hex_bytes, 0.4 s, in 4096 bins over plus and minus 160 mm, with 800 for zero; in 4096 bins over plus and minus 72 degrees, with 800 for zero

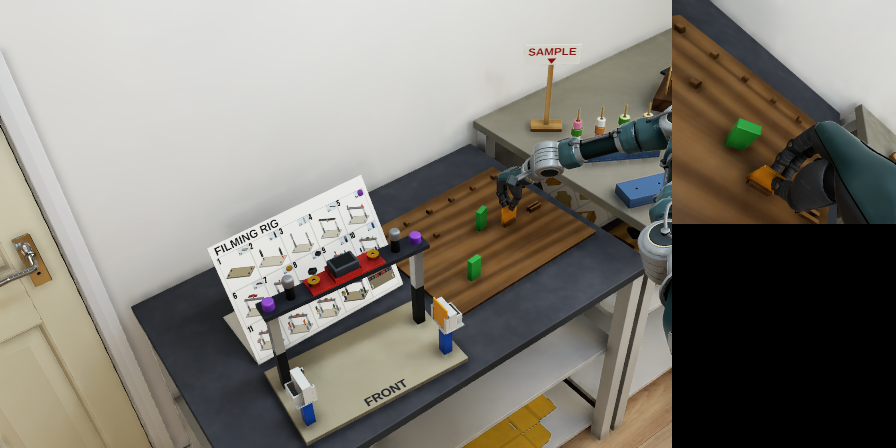R 327 1251 1522, 0 100 0, -55 0 83, 0, tips 15 39 124, 24 54 125, 6 53 125, -10 40 63, -21 39 57. Base. Camera 2085, -7 64 77, 99 11 0

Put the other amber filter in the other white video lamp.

8177FA806800800800FFF8017F18068008008008008008008027FE7CE8038027D7800800800
